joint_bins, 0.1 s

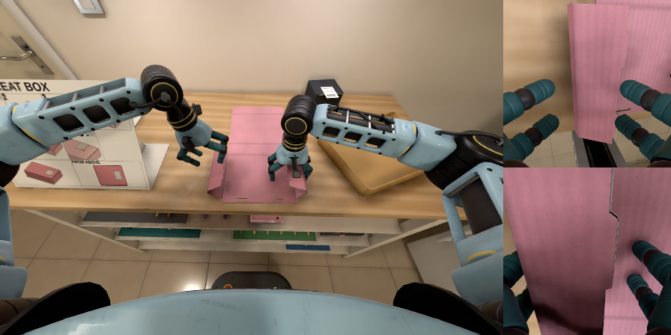R joints 79 37 -86 107 80 -94 -19, 436 -115 19, 0 -6 -100, 2 100 -6, 82, tips 19 -49 131, 19 49 131, -19 49 131, -19 -49 131. L joints 91 49 -88 111 -82 81 -30, 440 119 85, 0 -24 -97, -2 -97 24, 53, tips 19 35 117, 19 -34 118, -19 -34 118, -19 34 118. Torso joints 654. Base. Head 0 54. Camera 125 0 484, 58 0 -81, 0 -100 0

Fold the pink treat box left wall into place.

128 128 128 128 128 128 128 185 128 128 128 128 128 128 128 128 128 128 128 128 127 129 128 128 127 127 127 113 128 129 127 128 124 127 128 124 127 128 130 127 128 128 128 128 128 128
